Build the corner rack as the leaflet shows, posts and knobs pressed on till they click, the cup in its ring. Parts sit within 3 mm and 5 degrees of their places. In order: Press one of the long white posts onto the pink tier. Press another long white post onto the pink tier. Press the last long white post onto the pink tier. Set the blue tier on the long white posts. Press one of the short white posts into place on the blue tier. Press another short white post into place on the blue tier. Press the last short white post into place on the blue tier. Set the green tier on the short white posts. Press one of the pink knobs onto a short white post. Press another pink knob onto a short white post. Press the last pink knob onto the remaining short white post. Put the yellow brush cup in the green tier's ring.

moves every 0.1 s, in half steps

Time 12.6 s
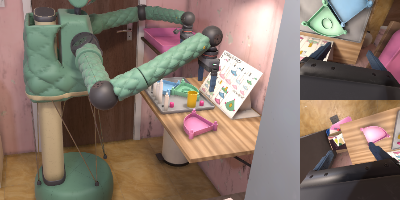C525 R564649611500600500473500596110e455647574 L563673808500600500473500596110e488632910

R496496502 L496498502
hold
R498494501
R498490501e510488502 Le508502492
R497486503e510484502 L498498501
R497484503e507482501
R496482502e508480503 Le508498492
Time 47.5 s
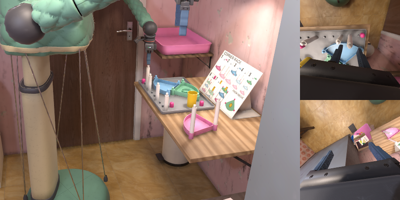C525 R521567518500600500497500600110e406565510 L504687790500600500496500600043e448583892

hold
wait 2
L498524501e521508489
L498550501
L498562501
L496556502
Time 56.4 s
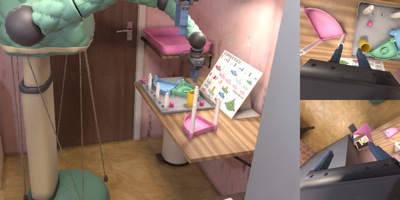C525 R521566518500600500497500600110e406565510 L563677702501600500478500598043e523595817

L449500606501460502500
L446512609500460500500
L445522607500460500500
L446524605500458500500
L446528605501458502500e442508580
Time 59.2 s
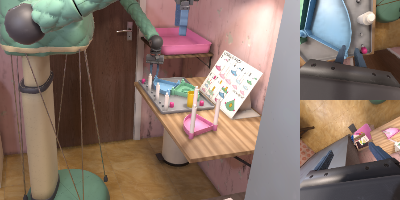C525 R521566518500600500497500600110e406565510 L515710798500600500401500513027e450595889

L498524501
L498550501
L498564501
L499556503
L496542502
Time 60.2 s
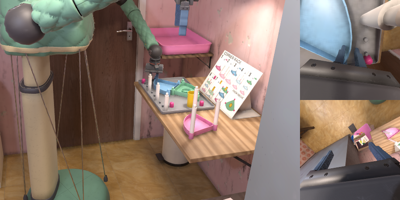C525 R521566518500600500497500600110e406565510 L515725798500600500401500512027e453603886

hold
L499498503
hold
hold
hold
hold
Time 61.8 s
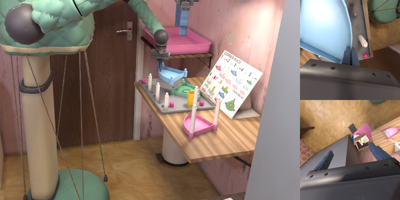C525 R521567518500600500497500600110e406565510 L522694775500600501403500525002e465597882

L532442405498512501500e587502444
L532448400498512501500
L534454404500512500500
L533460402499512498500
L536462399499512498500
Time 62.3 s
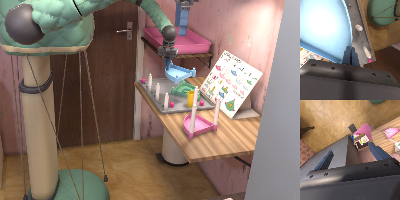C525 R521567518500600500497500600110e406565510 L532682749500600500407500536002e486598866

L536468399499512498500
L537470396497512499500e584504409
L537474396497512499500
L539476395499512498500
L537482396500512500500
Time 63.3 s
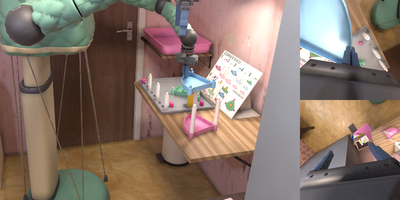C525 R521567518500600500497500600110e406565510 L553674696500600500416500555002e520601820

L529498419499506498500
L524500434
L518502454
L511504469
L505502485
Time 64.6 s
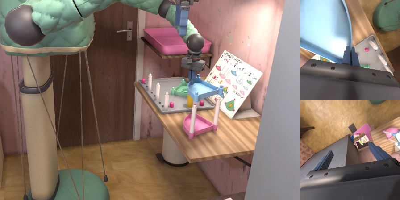C525 R521567518500600500497500600110e406565510 L559676681501600500417500556002e526603803

L494508502500500500500
L494518500
L493522499
L497518499500500500500
L499516503
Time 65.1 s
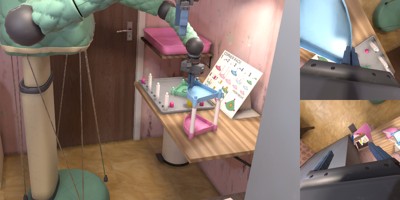C525 R521566518500600500497500600110e406565510 L558680681500600500417500556002e525605802

L499514503
L497516503
L499512503
L499506503
hold
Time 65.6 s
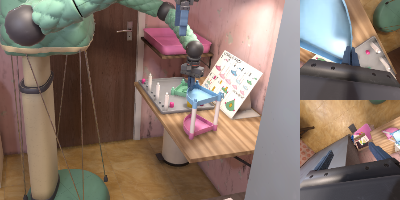C525 R521566518500600500497500600110e406565510 L558684681500600500417500556002e525607802

L496498502
hold
L497498503502500499500
hold
hold
L499498503502500499526
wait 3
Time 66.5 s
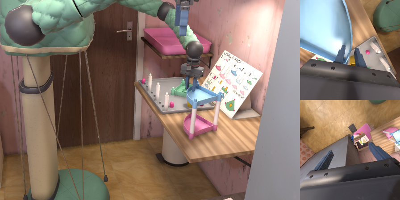C525 R521567518500600500497500600110e406565510 L558684681500600501417500556028e525607801

hold
hold
L496482502
L494458502
L486442512498502501500
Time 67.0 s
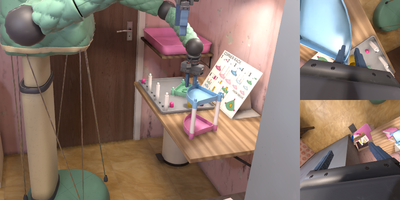C525 R521567518500600500497500600110e406565510 L558679681501600501417500556028e525605802

L468446533500504500500
L447472550500508500500
L433502562500510500500
L430530566501510502516
L431548563501510502500
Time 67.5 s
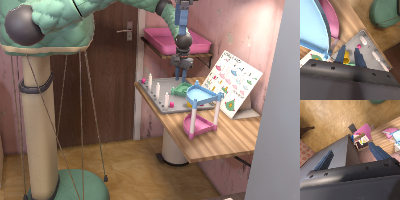C525 R521566519500600500497500600110e406565510 L544678694500600501422500562028e521603816

L436560555501510502500
L446562548500510500500
L454560541500508500500
L464552532498506501500
L473540524
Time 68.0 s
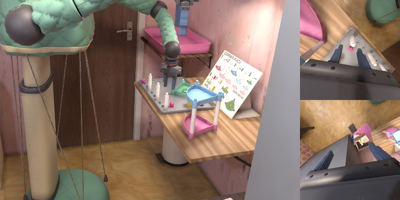C525 R521567518500600500497500600110e406565510 L532693704500600500426500567044e514610826

L481532517500502500500
L489518509
hold
hold
hold
hold
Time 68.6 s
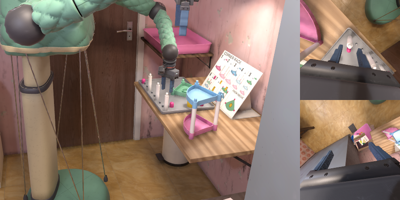C525 R521567518500600500497500600110e406565510 L530697706500600501426500568044e512612827

hold
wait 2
L499524503
L499550503498502501500e499522483
L496564502
L499556503
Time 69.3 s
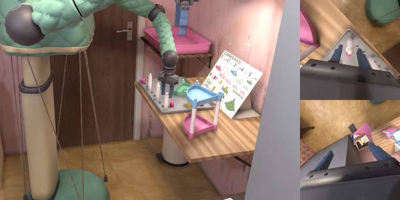C525 R521567518500600500497500600110e406565510 L530707706499600500427500568044e511616826

L498542501
L499526503
L496512502
L499502503
hold
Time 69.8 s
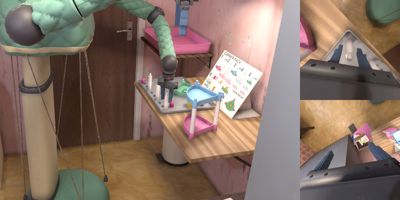C525 R521566518500600500497500600110e406565510 L530712706500600500427500568044e510619825

L499496503499500498460
L499498503499500498460
L498498501500500500460
L498496501500500500477
hold
hold
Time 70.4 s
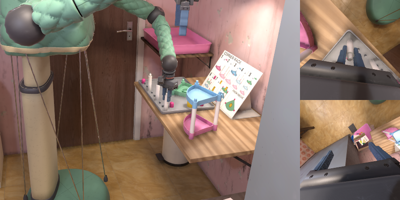C525 R521567518500600500497500600110e406565510 L530712706500600500427500568021e510619825

L497498503
hold
hold
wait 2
L498474501
L500450496
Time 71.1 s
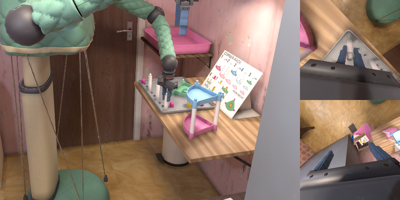C525 R521567518500600500497500600110e406565510 L530711706500600500427500568020e510618825

L506428478
L511422459
L519412440
L520412433
L521412431
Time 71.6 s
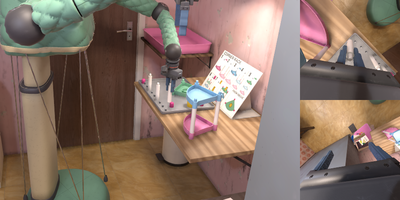C525 R521567518500600500497500600110e406565510 L534691695500600500427500568020e518611818

L522414428
L522418428500498500500
L523416425
L525420425
L526422422
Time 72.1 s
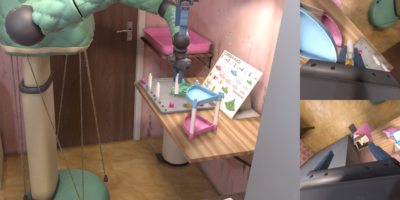C525 R521566518500600500497500600110e406565510 L541671675500600500426500568020e527602801

L529424419
L529430419
L532436415
L533442413
L535454412
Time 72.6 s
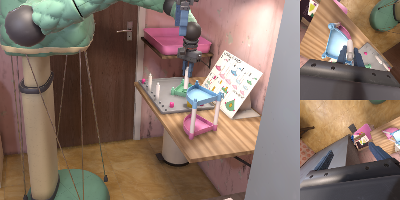C525 R521567518500600500497500600110e406565510 L550654653500600500427499568020e533594779

L536466414
L532490426
L526506444
L520516464
L511518480
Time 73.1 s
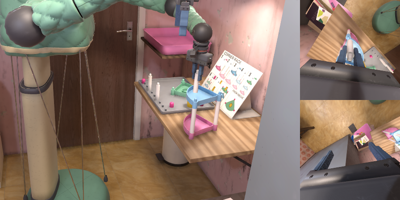C525 R521567518500600500497500600110e406565510 L558652635500600500426499568020e534591761

L503512492
L498504501
hold
hold
hold
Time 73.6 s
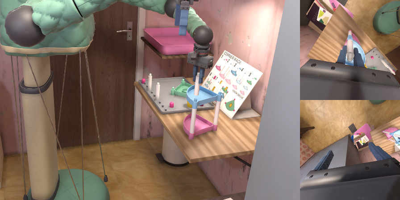C525 R521566518500600500497500600110e406565510 L559654634500600500427500568020e533592759

hold
hold
hold
hold
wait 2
L496494502
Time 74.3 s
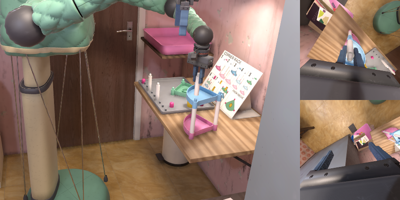C525 R521566518500600500497500600110e406565510 L559654634500600500426500568020e533592759

hold
hold
hold
L497508503
L496518502
L496524502
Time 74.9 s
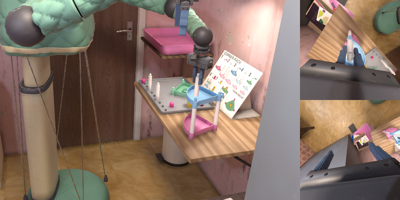C525 R521567518500600500497500600110e406565510 L558656634500600500426500568020e533593759

L498520501
L499518503
L498518501
L496518502
L496520502
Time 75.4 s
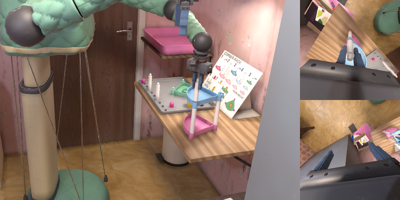C525 R521567518500600500497500600110e406565510 L559662634500600500426500568020e532596759

L497518503
L497524503
L497526503
hold
hold
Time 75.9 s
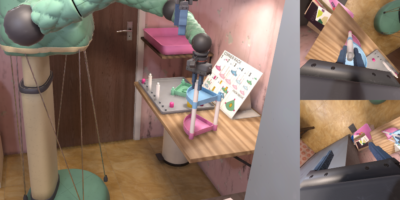C525 R520566518500600500497500600110e406565510 L558663634501600500427500568020e532596758

hold
hold
hold
hold
L497510503
L497498503500500500523
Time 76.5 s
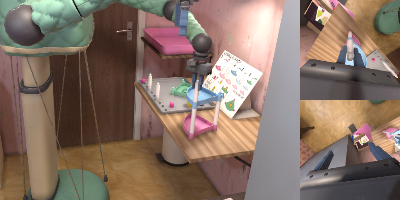C525 R521567518500600500497500600110e407565510 L559663634500600500426500568020e532596758

L497496503
hold
hold
L493486505
L495462504
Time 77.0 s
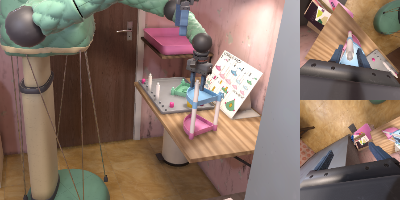C525 R521566518500600500497500600110e406565510 L559661634500600500426500568043e533596759

L496434506
L494420516
L490424534
L479448565
L470476590
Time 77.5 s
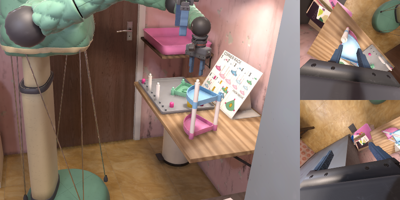C525 R521567518500600500497500600110e406565510 L556646643500600500426500568043e534588767

L464500606
L463516609
L463530604501500502500e484530587
L463536604
L463538598
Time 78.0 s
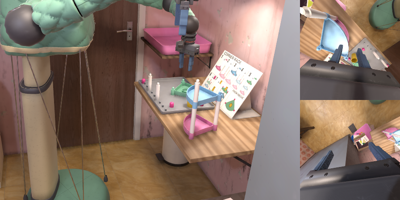C525 R521566519500600500497500600110e406565510 L547652670500600500426500568043e531591793

L463542598
L463546600
L465546599
L464548597
L462550596
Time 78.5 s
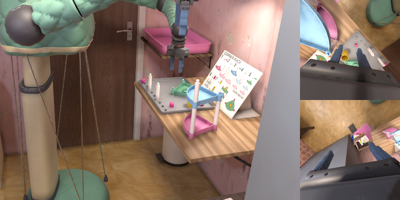C525 R521566518500600500497500600110e406565510 L538664694500600500427500568043e522597817

L464552595
L463554593
L464554591
L465556593
L464556591
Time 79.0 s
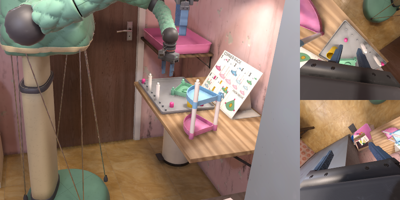C525 R521566518500600500497500600110e406565510 L529679717500600500427500568043e509602839

L466556590
L465558588
L468554580
L473546565
L479540554
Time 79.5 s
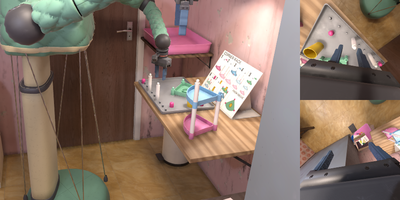C525 R521566518500600500497500600110e406565510 L521693737500600500427500568043e495605855

L484530539
L489522526
L493510514
hold
hold
hold
